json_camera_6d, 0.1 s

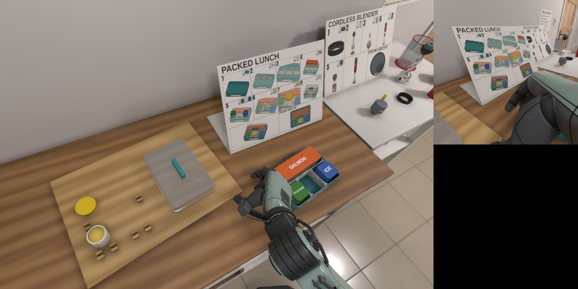R 83 115 685, -48 11 87, 59 -70 41, 39, tips 19 16 149, 19 96 150, 8 52 89, -13 48 80. Camera 1605, 8 -59 -80
{"arm": {"position": [0.083, 0.115, 0.685], "rotation": [-0.651, -0.710, -0.270, 0.587, -0.696, 0.413], "gripper": 0.039, "thumb": [0.019, 0.016, 0.149], "index": [0.019, 0.096, 0.150], "middle": [0.008, 0.052, 0.089], "ring": [-0.013, 0.048, 0.080]}}

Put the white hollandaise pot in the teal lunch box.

{"arm": {"position": [0.033, 0.126, 0.672], "rotation": [-0.674, -0.678, -0.293, 0.530, -0.720, 0.447], "gripper": 0.040, "thumb": [0.019, 0.015, 0.149], "index": [0.019, 0.097, 0.150], "middle": [0.008, 0.052, 0.089], "ring": [-0.013, 0.048, 0.080]}}
